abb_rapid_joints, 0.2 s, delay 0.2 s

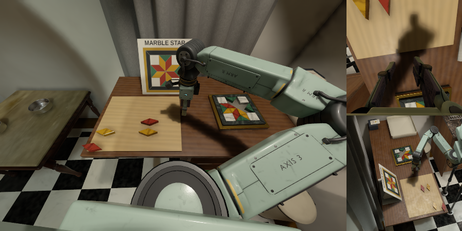R joints 68 108 -75 125 -67 91 -27, 597 -11 896, 0 0 -100, 100 -6 0, 44. Torso joints 581. Base. Camera 231 7 1303, 61 6 -79, 10 -100 0
MoveAbsJ [68.1,108.1,-75.3,124.7,-67.2,91.3,-27.2], vmax, fine, tool0;
g_MoveTo 44.1;
Set_torso [580.9];
Set_base [0.0,0.0,0.0];

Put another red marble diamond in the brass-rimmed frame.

MoveAbsJ [54.8,109.3,-74.7,127.1,-65.8,89.9,-7.8], vmax, fine, tool0;
Set_base [-0.1,0.0,0.0];
